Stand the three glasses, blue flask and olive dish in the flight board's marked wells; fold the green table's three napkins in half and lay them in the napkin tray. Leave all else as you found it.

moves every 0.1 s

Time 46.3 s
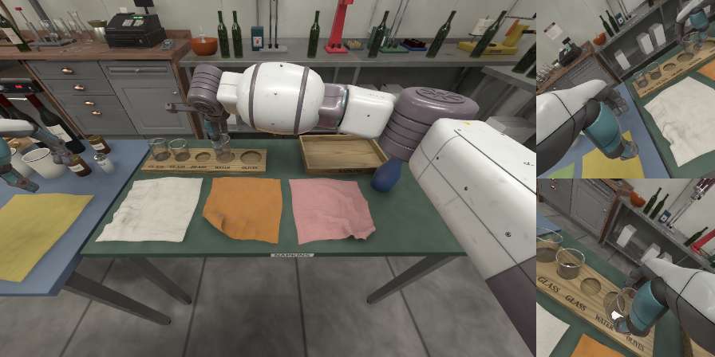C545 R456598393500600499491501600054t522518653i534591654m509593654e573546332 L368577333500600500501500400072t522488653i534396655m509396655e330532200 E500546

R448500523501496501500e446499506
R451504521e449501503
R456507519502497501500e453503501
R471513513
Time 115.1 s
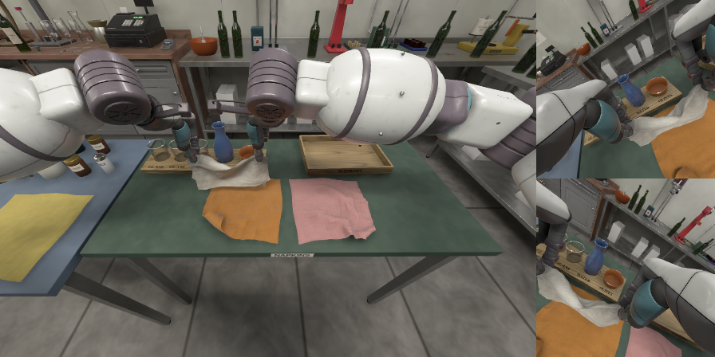C545 R497583362496600501498499600000t521539653i526556652m509556579e614542318 L450583359504600501501501400000t523453654i526435655m509444579e348547277 E500546

R556500513499500500500 L556500513
R556499513 L555499513500499500500e541505549
R556500513e542498466 L555500513e543502546
R555500513e540497465 L555500514e546502544
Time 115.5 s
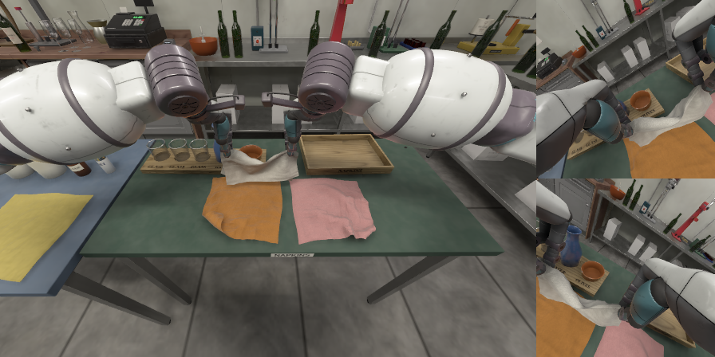C545 R517583367496600500498500600000t521539653i526556652m509556579e633543305 L470583364504600500502500400000t523453654i526435655m509444579e365550298 E500546

R555499513e537498464 L556499513e547502541
R555500513e534500464 L556500513500500500500e549502538
R556499513501499500500e532499464 L556499514e550500534
R556499513e529498465 L555500514e550500531
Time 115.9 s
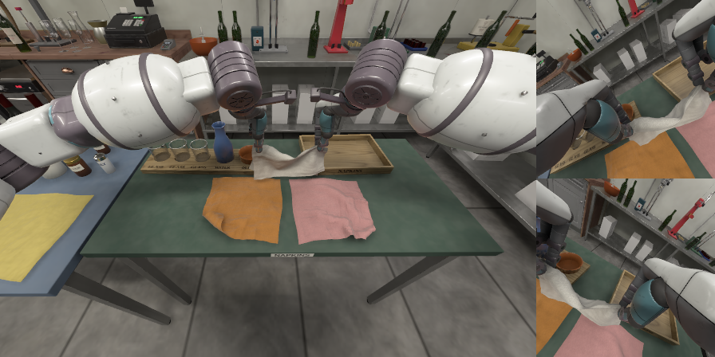C545 R543583373496600500498500600000t521539653i526556652m509556579e647543291 L496583371504600500502500400000t523453654i526435655m509444579e385550314 E500546

R555499513e526498466 L555499513e551500528
R555499513e522498468 L555500513e551500525
R555499513e520498469 L556499513e554497523
R556500513e518498471 L556500513e554497520
